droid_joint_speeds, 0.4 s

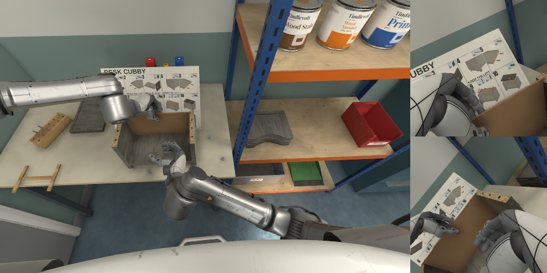R joints 12 10 -59 117 143 70 -30, 474 130 986, 61 76 -25, 69 -66 -31, 46, tips 14 20 134, 25 82 135, 6 82 135, -12 83 131. L joints 64 55 -82 99 -146 40 -97, 644 143 975, 9 -24 -97, -99 11 -12, 13, tips 16 -36 133, 25 -66 134, 5 -63 135, -11 -62 131. Torso joints 887. Base. Head -5 56. Camera 126 -4 1573, 56 -5 -83, -9 -100 0

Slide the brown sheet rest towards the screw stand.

[0.00, 0.00, 0.00, 0.00, 0.00, 0.00, 0.00, 0.56, 0.000, 0.000, 0.000, 0.000, 0.000, 0.000, 0.000, 0.000, 0.000, 0.000, 0.000, 0.000, 0.00, 0.00, 0.00, 0.00, 0.00, 0.00, 0.00, 0.76, 0.000, 0.001, 0.000, 0.000, 0.003, 0.003, 0.003, -0.007, -0.001, -0.001, -0.009, 0.000, 0.000, 0.000, 0.000, 0.000, 0.00, 0.00]
